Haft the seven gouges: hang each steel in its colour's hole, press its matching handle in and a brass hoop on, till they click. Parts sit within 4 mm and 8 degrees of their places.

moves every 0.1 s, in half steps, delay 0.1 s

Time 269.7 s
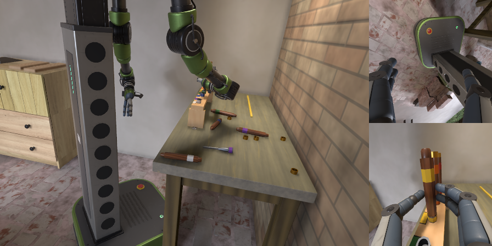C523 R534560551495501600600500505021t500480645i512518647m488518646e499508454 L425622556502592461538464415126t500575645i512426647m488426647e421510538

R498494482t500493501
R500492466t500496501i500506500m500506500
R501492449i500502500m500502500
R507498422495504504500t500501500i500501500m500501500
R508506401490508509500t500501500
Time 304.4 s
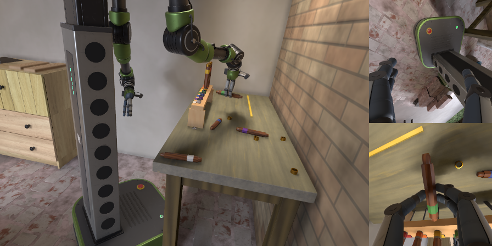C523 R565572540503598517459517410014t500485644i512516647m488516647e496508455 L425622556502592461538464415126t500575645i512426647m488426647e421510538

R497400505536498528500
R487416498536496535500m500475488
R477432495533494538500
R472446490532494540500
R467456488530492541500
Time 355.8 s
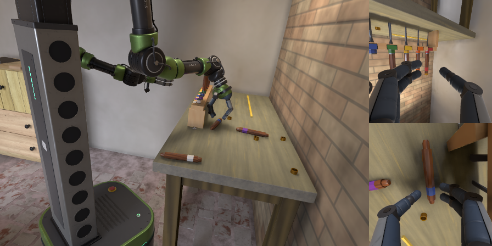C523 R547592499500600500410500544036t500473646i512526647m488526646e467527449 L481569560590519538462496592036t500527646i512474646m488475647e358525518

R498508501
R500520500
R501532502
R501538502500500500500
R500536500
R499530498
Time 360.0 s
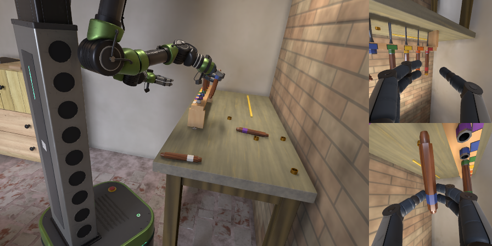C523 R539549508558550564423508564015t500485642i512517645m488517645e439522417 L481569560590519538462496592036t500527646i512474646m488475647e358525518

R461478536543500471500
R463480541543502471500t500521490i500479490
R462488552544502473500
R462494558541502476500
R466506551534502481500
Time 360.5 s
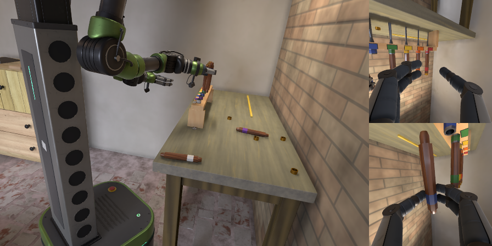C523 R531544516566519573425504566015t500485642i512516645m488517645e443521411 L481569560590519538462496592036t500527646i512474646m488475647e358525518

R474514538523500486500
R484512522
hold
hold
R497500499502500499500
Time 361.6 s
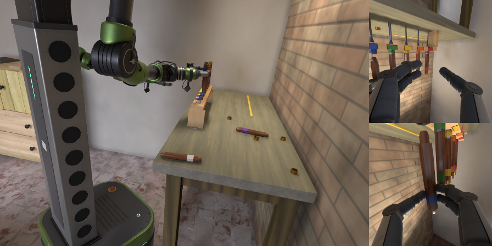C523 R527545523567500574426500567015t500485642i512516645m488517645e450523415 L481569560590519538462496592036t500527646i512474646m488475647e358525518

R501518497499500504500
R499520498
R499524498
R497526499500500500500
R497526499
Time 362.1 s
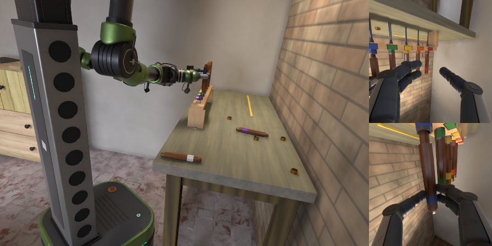C523 R527549523567502574426499567015t500485642i512516645m488517645e450523415 L481569560590519538462496592036t500527646i512474646m488475647e358525518

R500524500
R500524500t500521491i500479490m500479491
R499524498
R499524498
hold
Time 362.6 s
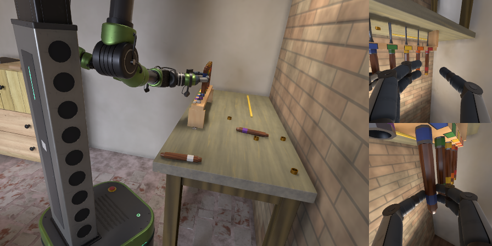C523 R527552523567500574426499567015t500485643i512516645m488516645e450524417 L481569560590519539462496592036t500527646i512474646m488475647e358525518

hold
hold
hold
R501498497
R501486497
R501484497
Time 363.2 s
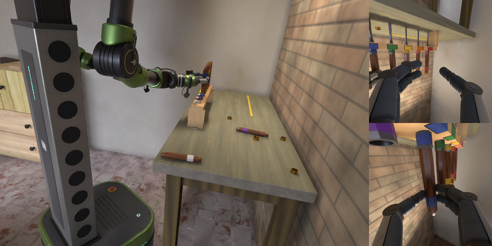C523 R527553523567500574426499567015t500484643i512516645m488516645e450524417 L481569560590519539462496592036t500527646i512474646m488475647e358525518

hold
R497490499
hold
hold
hold
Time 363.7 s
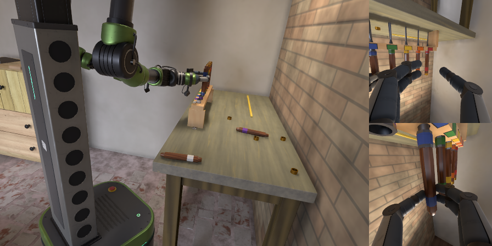C523 R527551523567501574426499567015t500484643i512516645m488516645e450524416 L481569560590519538462496592036t500527646i512474646m488475647e358525518

hold
R500506500
R499514498t500517492i500485494m500485494
Rt500506498i500495498m500495498
Rt500499500i500501500m500501500
Rt500498500i500502500m500502500
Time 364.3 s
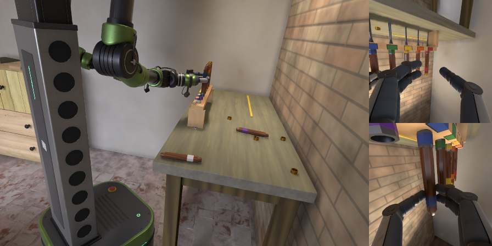C523 R527553523567501574426499567016t500483643i512517645m488516645e450524416 L481569560590519538462496592036t500527646i512474646m488475647e358525518

Rt500498500m500502500
Ri500501500
hold
R498490501
R498478501
R500454500
R499434498t500499500i500501500
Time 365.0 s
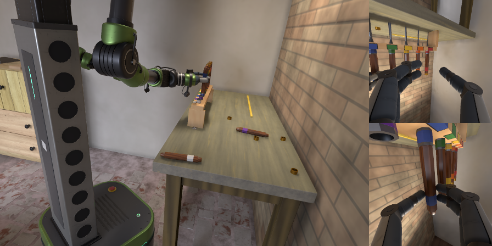C523 R527552523567501574426499567021t500481644i512519645m488519645e450524416 L481569560590519538462496592036t500527646i512474646m488475647e358525518

R499420498t500498501i500502501m500502501
R497418499t500497501i500503501
R497430499m500502501
R497446499t500498501m500502501
R501468496t500498501
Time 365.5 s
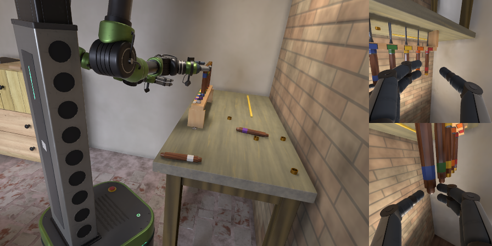C523 R527538523567502574426499567025t500478644i512521646m488520646e449523413 L481569560590519538462496592036t500527646i512474646m488475647e358525518

R500484494i500501501m500502501
hold
R499498496t500499500i500501500m500501500
hold
Rt500504500i500495500m500495500
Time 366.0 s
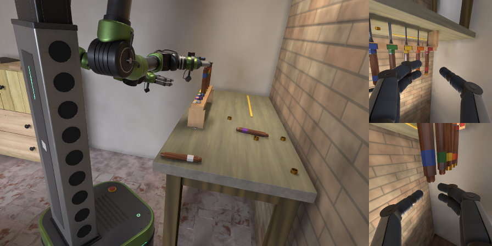C523 R527534522567501574426499567029t500476645i512522647m488522647e448522412 L481569560590519538462496592036t500527646i512474646m488475647e358525518

hold
Rt500505500m500495500
Rt500505500i500495500m500494500
Rt500505500i500495500m500494500
Rt500505500i500495500m500495500
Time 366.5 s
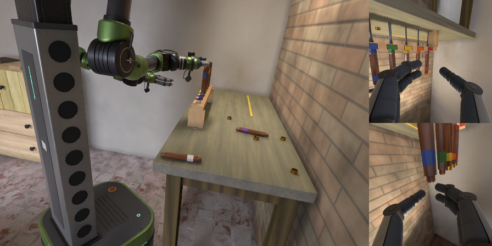C523 R527534522567501574426499567018t500482645i512517647m488517647e448522412 L481569560590519538462496592036t500527646i512474646m488475647e358525518

Rt500505500i500495500m500494500
Rt500505500i500495500m500494500
Rt500505500i500495500m500494500
Rt500505500i500495500m500494500
R499500498t500505500i500494500
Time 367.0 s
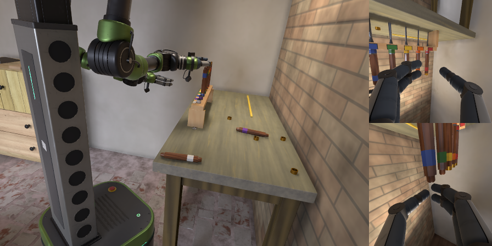C523 R527534522567501574426499567003t500489645i512510647m488508647e448522412 L481569560590519538462496592036t500527646i512474646m488475647e358525518

R499504498t500503499i500497499m500497499
R499510498t500512494i500490495m500490495
R499516498t500521487i500483491m500482490
R500518500t500523486i500481490m500481489
R500516500t500515492i500488494m500487493
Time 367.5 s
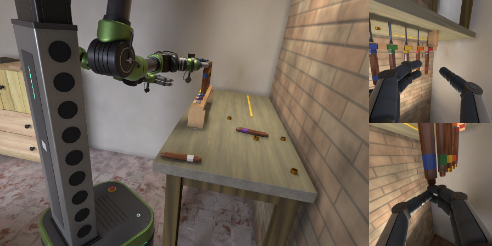C523 R527535522567501574426499567000t500497643i512503645m488502645e448522412 L481569560590519538462496592036t500527646i512474646m488475647e358525518

R497516499t500508497i500493498m500492497
R499516498t500501500i500499500m500498499
Rt500497501i500502501m500501501
Rm500501500
hold
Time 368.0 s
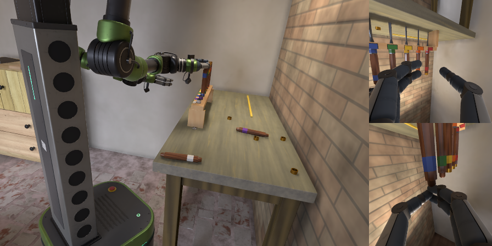C523 R527536522567500574426498567000t500495644i512503645m488503646e449522413 L481569560590518539462496592036t500527646i512474646m488475647e358525518

hold
hold
R500520500
R499524498
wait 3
R502508499i500502500
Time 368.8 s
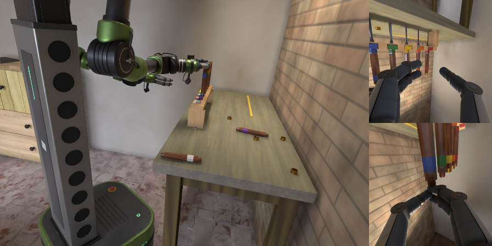C523 R527536522567499574426498567000t500495644i512503645m488503646e449522413 L481568560590518539462496592036t500527646i512474646m488475647e358525518

R502494499t500494501i500507501m500505501
R502486499t500484502i500517502m500516502
R500480500t500478502i500520502m500522501
R500470500i500520501m500519500
R499462496498500501500
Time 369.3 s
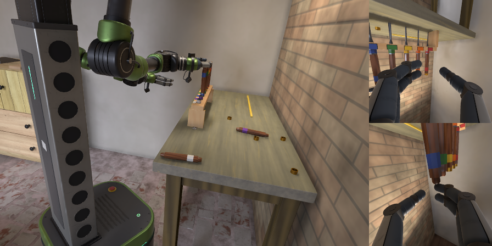C523 R527534522567501574426499567024t500478646i512519647m488519647e448522412 L481569560590519538462496592036t500527646i512474646m488475647e358526518

R505462477489498506500i500506500m500505500
R514466458479496513500i500501500
R524482444469494520500i500499500m500500499
R531500440464494524500t500501500
R542524442462494525500
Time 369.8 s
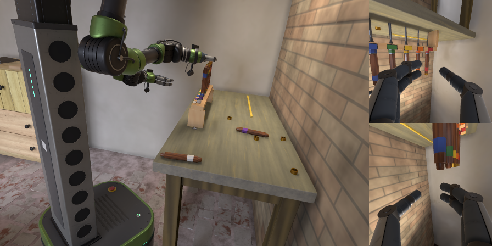C523 R530529516565515574425501566037t500472646i512527647m488526646e444521409 L481569560590519538462496592036t500527646i512474646m488475647e358525518

R553542448462494525500
R564556450462496525500m500500501
R570562450462496525500
R573568447462496527500
R573568445460496527500
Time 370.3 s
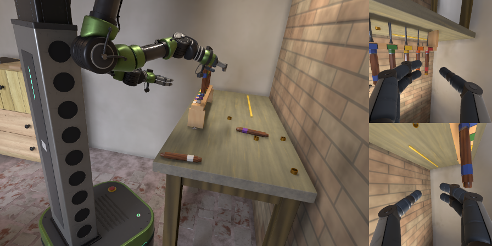C523 R541539506557545569422504562036t500473646i512527647m488526647e435521416 L481569560590519539462496592036t500527646i512474646m488475647e358525518

R572568443460494527500
R570570442459494528500
R567570441459492528500
R567570441459494528500
R567570439459494530500
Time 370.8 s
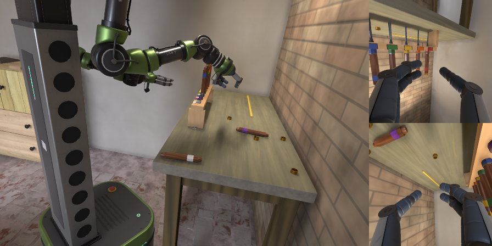C523 R555554495544571555418506558036t500473646i512527647m488526647e440525432 L481569560590519538462496592036t500527646i512474646m488475647e358525518

R566570437459494530500
R566570437459494530500
R565570435459494528500
R566570437459494528500
R567572434459494528500
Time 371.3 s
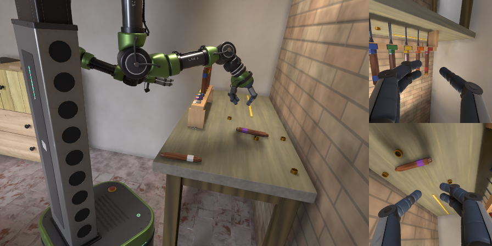C523 R569569482525591534415504552036t500473646i512527647m488526647e457528442 L481569560590519538462496592036t500527646i512474646m488475647e358525518

R567570434460492527500
R565570433460492527500
R557570436462492527500
R549568442467494523500
R533560458476496516500
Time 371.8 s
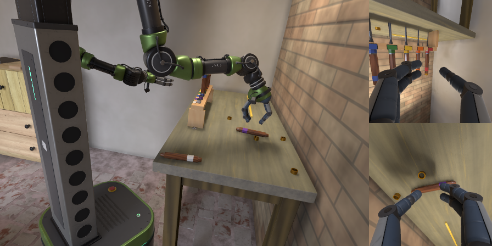C523 R581584469506599509412501547036t500473646i512527647m488526647e478526448 L481569560590519538462496592036t500527646i512474646m488475647e358525518

R519548473486498509500
R508530487
R501516496
hold
hold
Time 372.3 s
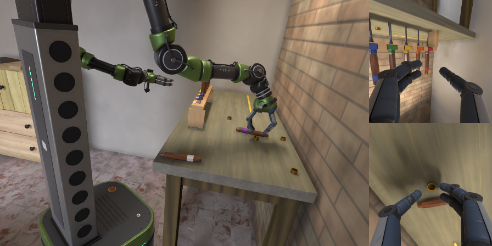C523 R585592464500600500411500546036t500473646i512527647m488526647e487523450 L481569560590519538462496592036t500527646i512474646m488475647e358525518

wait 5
R498498501
hold
hold
R498506501
R498518501
R498530501
R498538501498500501500
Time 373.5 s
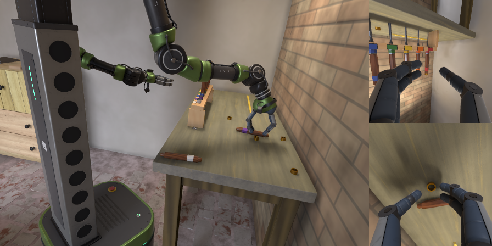C523 R585593464500600500411500546036t500473646i512527647m488526647e487523450 L481569560590519538462496592036t500527646i512474646m488475647e358525518

R497536499
R497528499
R497516499
hold
hold
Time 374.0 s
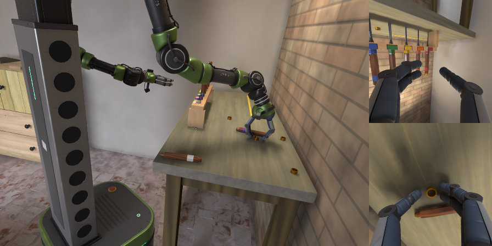C523 R585599464500600499411500546036t500473646i512527647m488526647e488523450 L481569560590519538462496592036t500527646i512474646m488475647e358525518

Rt500505500i500495500m500495500
Rt500513500i500487500m500487500
Rt500513500
Rt500506498i500495499m500495499
Rt500518492i500485495m500486495
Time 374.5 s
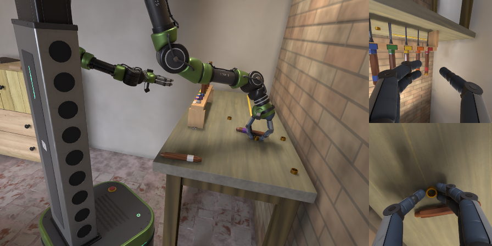C523 R585599464500600499411500546018t500483646i512518647m488517647e489523450 L481569560590519538462496592036t500527646i512474646m488475647e358525518

Rt500520490i500484493m500485493
Rt500522489i500481492m500482492
Rt500522489i500480492m500480492
Ri500480491m500480491
Rt500522489
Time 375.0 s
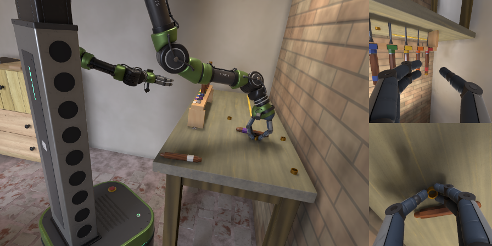C523 R585600464500600499411500546010t500487644i512514646m488515646e489523450 L481569560590519539462496592036t500527646i512474646m488475647e358525518

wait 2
R497484499
R496466501500498500500
R490438516502494499500
R479416534501490497500
R462406558501484497500
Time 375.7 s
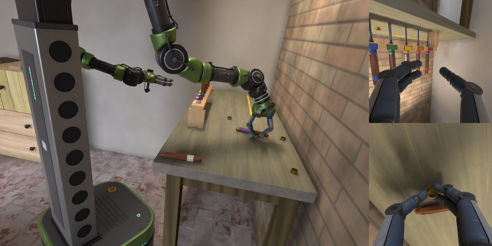C523 R585596465500600500411500545010t500487644i512514646m488515646e487523450 L481569560590519538462496592036t500527646i512474646m488475647e358525518

R447404578501478497500
R436408590502472499500
R433408593503470501500
R431408593503470501500
R433406593503470501500
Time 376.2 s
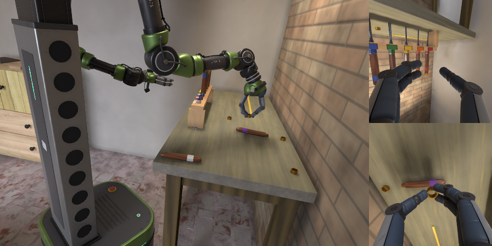C523 R575578479501600501405501531010t500487644i512514646m488515646e478525450 L481569560590519539462496592036t500527646i512474646m488475647e358525518

R434408595503470501500
R436408594503468501500
R434410595503468503500
R434410595501468504500
R434408595501470504500
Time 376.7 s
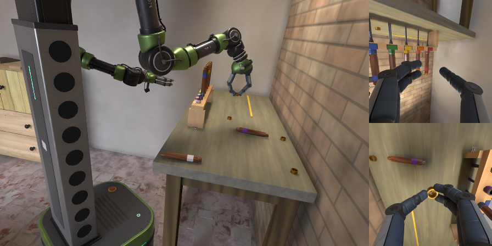C523 R562560498501600502401500511010t500487644i512514646m488515646e475526453 L481569560590519539462496592036t500527646i512474646m488475647e358525518

R434408597501470504500
R434406595501472504500
R434408595499472504500
R430416596499474504500
R424430598497472505500
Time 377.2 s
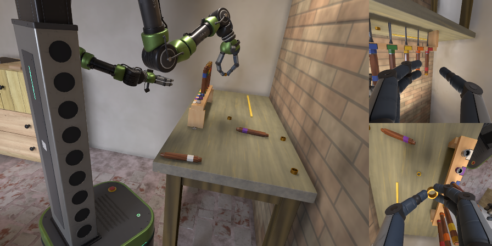C523 R549541517498600502400498490010t500487644i512514646m488515646e477524460 L481569560590519539462496592036t500527646i512474646m488475647e358525518

R420452597497472505500
R420476591496474506500t500521490m500479490
R433498572496480506500
R451512549497486505500
R472514526499492503500
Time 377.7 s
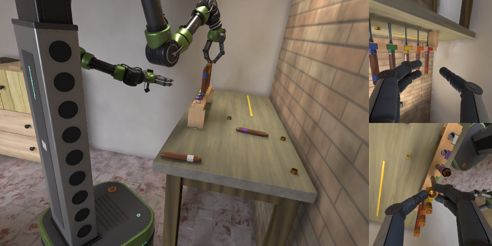C523 R536533534495600499404495474010t500487644i512514646m488514646e478521471 L481569560590519539462496592036t500527646i512474646m488475647e358525518

hold
hold
hold
hold
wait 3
R499498496
